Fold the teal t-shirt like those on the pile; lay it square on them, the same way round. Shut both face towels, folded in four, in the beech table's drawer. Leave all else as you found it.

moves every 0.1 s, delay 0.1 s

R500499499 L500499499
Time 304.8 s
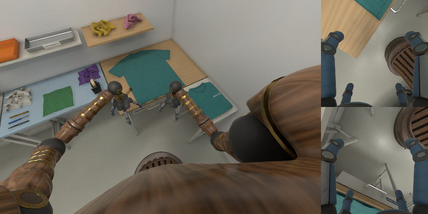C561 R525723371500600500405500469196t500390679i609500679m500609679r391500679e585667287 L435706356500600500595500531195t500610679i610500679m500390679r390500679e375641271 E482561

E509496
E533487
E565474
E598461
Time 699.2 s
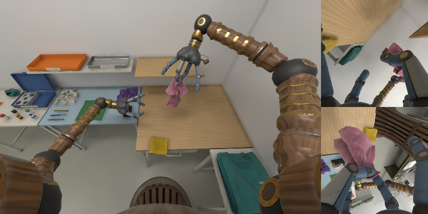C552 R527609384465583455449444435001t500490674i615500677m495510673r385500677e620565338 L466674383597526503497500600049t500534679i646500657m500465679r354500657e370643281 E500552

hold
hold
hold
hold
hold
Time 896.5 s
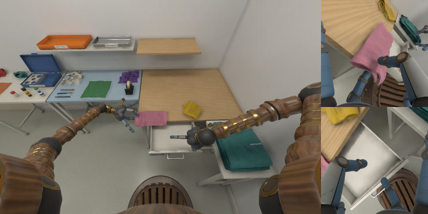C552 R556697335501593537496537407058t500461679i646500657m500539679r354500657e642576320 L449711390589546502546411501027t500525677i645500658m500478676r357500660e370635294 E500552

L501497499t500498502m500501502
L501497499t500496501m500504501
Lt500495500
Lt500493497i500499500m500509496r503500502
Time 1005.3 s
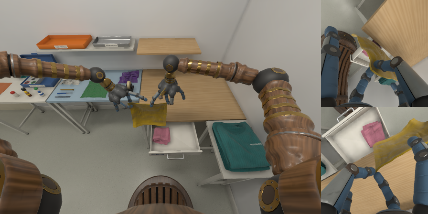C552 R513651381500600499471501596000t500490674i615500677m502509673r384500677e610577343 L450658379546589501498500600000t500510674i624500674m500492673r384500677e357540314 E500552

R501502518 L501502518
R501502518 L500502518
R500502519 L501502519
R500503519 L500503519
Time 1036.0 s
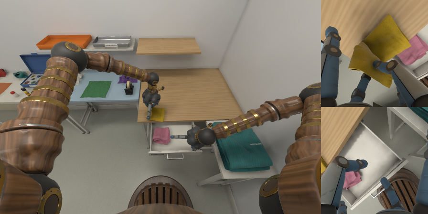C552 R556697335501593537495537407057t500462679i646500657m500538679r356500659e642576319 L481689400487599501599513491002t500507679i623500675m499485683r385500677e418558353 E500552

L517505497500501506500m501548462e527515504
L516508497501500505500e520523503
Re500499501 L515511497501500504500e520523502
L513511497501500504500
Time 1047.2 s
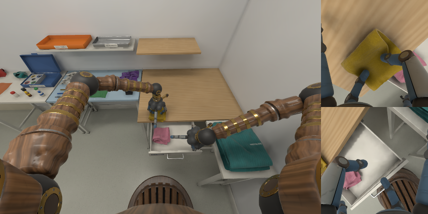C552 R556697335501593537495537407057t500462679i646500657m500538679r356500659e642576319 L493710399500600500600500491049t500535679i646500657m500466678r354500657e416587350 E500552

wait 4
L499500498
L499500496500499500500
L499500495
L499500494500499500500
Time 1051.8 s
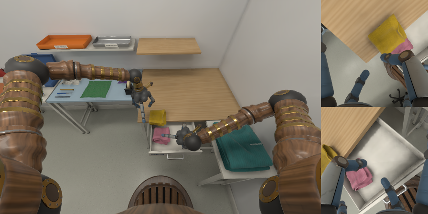C552 R540701342501586552497552415060t500460679i646500657m500539679r356500659e628593327 L469676390510599501599490508050t500535679i646500657m499465679r354500657e381563338 E500552

R476504507507500499500m500501500 L478491499500498497500
R474504508507500500500 L478491499500498497500
R473504509507499501500 L479492498500498497500
R473504509507499500500 L480492497500498498500
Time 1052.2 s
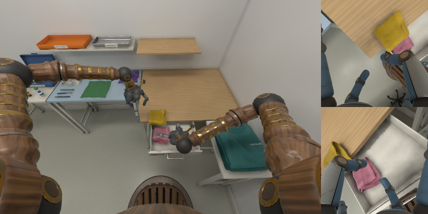C552 R529702346502580560498560420060t500460679i646500657m500540679r356500659e618602331 L459672390515599502598485511050t500535679i646500657m499465679r354500657e371561331 E500552

R472504509507500500500 L481493497500498498500
R472505510507500500500 L482494498500498497500
R473505511507499500500 L483495498500498497500
R475505510506499500500 L485495498500498497500
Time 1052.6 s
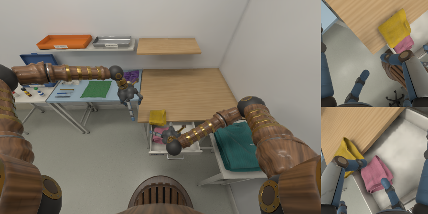C552 R517704351501574568499568426060t500460679i646500657m500540679r356500659e605610335 L450669389519598502597481514050t500535679i646500657m499465679r354500657e363561325 E500552

R476505510506500501500t500499500 L487495498501498498500
R478505511506500500500 L488496498501498498500
R480505511506499500500 L490496498500498498500
R483506511506499501500 L491497498500498498500
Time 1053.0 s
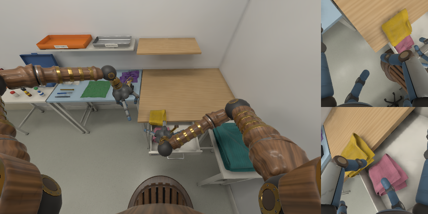C552 R506707356502567574499574433061t500460679i646500657m500540679r356500659e594616336 L444667389522597504596477516050t500535679i646500657m499465679r354500657e358561319 E500552

R485506510506499501500t500499500m500501500 L493498498
R486507510505500500500 L495498498500499499500
R488507511505500500500 L496498498500499499500
R489508511505500500500 L496499498500499499500
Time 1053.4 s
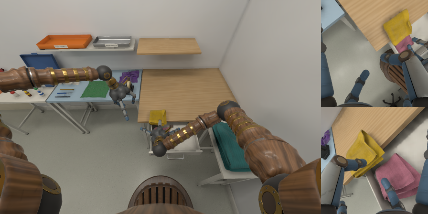C552 R499710362501561579499579439062t500459679i646500657m500541679r356500659e586620337 L441666389525597504595475518050t500535679i646500657m499465679r354500657e355561316 E500552

R490507510505500500500 L497499498
R494504506 L499498498
hold
hold
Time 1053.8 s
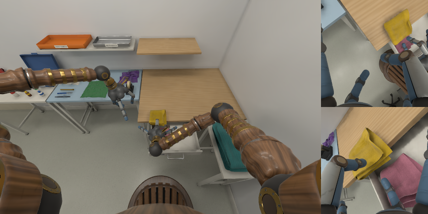C552 R495713366502556583500583444063t500458679i646500657m500541679r356500659e580623336 L439666388526597504595474519050t500535679i646500657m499465679r354500657e354561314 E500552

hold
hold
R501499499
L501500499
hold
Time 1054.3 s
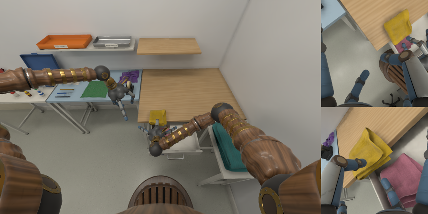C552 R495713366501556583500583444063t500458679i646500657m500541679r356500659e580623336 L439666388525597504595474519050t500535679i646500657m499465679r354500657e354561314 E500552

R501499499 L502499499
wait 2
R501499499
R501499500t500499500m500502499
R501500503
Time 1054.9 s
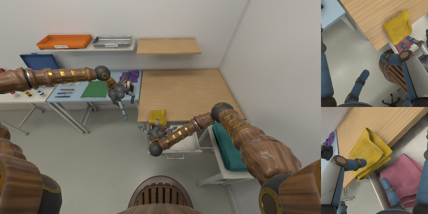C552 R495712366501556583500583444063t500458679i646500657m500541679r356500659e580623336 L440666388525597504595474519050t500535679i646500657m499465679r354500657e354561314 E500552

R502502504t500498500m500502500
R502502504
R501502504500499501500
R501501505t500499500m500502500
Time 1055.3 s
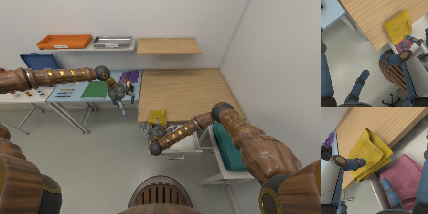C552 R495713368501556583500583444067t500457679i646500657m500543679r356500659e581623336 L440666388525597504595474519050t500535679i646500657m499465679r354500657e354561314 E500552

R501501505t500499500
R501501505
R501501504t500498500m500502500
R501500504m500501500
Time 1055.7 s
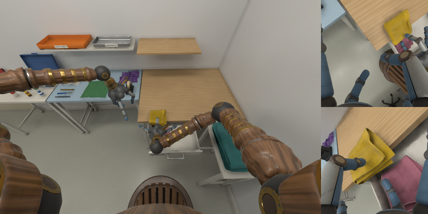C552 R495714370500556583499583444069t500456679i646500657m500545679r356500659e581622337 L440666388525597504595474519050t500535679i646500657m499465679r354500657e354561314 E500552

R501500505501500500500
R501500505
R501500505
R501499505
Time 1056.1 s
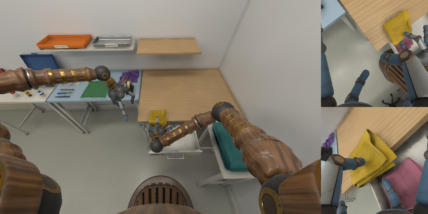C552 R495715373500555583500583445072t500454679i646500657m500546679r356500659e581622337 L440666388525597504595474519050t500535679i646500657m499465679r354500657e354561314 E500552

R501499504
R501499504
R501499505
R501499505
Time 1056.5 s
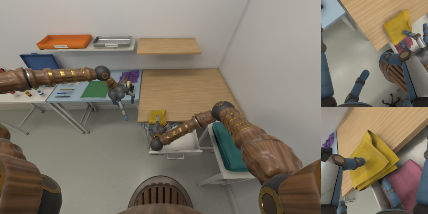C552 R495715375500555583500583445072t500454679i646500657m500546679r356500659e581621337 L440666388525597504595474519050t500535679i646500657m499465679r354500657e354561314 E500552

R501499504
R501499504
R501499505
R501499505
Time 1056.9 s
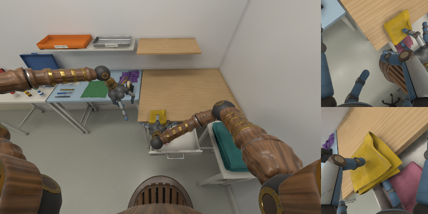C552 R495714378500555583500583445072t500454679i646500657m500546679r356500659e581620337 L440666388525597504595474519050t500535679i646500657m499465679r354500657e354561314 E500552

R501499505
R501499505
R501499504
R500498504
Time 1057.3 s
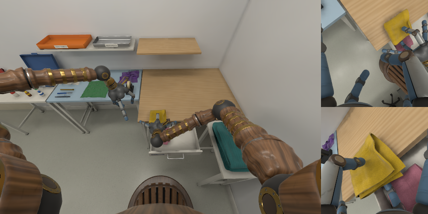C552 R495714380500555583500583445072t500454679i646500657m500546679r356500659e581620338 L440666388525597504595474519050t500535679i646500657m499465679r354500657e354561314 E500552

R500498505
R501499505
R501499504
hold
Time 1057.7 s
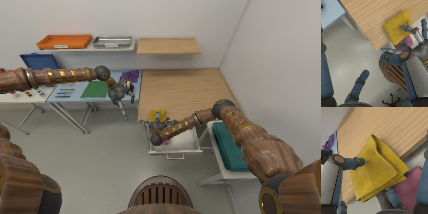C552 R495714383500556583500583444072t500454679i646500657m500546679r356500659e582619338 L440666388525597504595474519050t500535679i646500657m499465679r354500657e354561314 E500552

hold
Rm500499500r498500498
R501498498t500502499i500500501m500497499
Rt500506498i497500503m500491497r500500499
R501498498t500504500i500500501m500497500r498500498
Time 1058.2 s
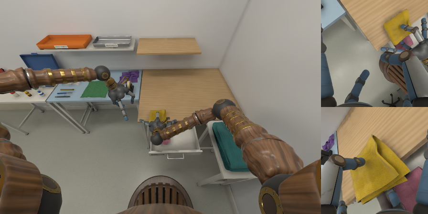C552 R495714383500555583500583445071t500454679i646500657m500545679r356500660e582619338 L440666388525597504595474519050t500535679i646500657m499465679r354500657e354561314 E500552

Rt500505499i497500503m500491498r499500499
R501498498t500499501i501500499m500502501r495500496
Rt500503501m500498501
hold
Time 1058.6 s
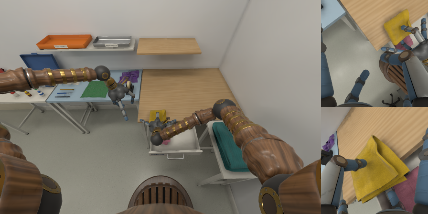C552 R495714383500555583500583445059t500460678i644500659m500538677r359500662e582619338 L440666388525597504595474519050t500535679i646500657m499465679r354500657e354561314 E500552

R500498498t500504501m500497501
R500498498499500500500t500503499m500496499
R501498498t500509496i499500500m500487495r503500502
Rt500502500i503500497m500498500r500500499
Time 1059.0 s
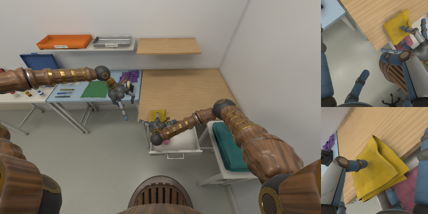C552 R495713382500556583500583444056t500462679i643500660m500538679r354500658e582619338 L440666388525597504595474519050t500535679i646500657m499465679r354500657e354561314 E500552

R501499497t500502499i503500497m500497499r500500499
Rt500508497i503500498m500489495r503500503
R500498498t500502501i505500495m500499501r498500499
R501498498
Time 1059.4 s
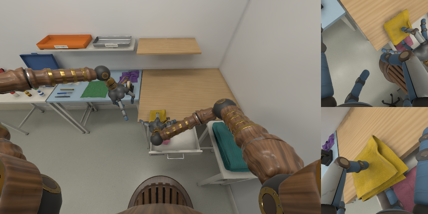C552 R495713382500556583500583444043t500468677i641500662m500530676r356500658e582618338 L440666388525597504595474519050t500535679i646500657m499465679r354500657e354561314 E500552

R501498498t500498503m500504504
R501499498t500503501m500499502
R501498498m500497501
Rt500505500m500496500
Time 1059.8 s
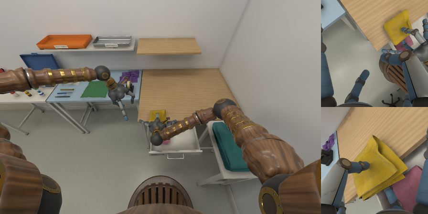C552 R495712381500556583500583444042t500469679i645500658m500530678r354500658e582618339 L440666388525597504595474519050t500535679i646500657m499465679r354500657e354561314 E500552

R501498498t500505500m500495500
Rt500505500m500495500
R501499498t500507500m500493500
R501500498t500505500
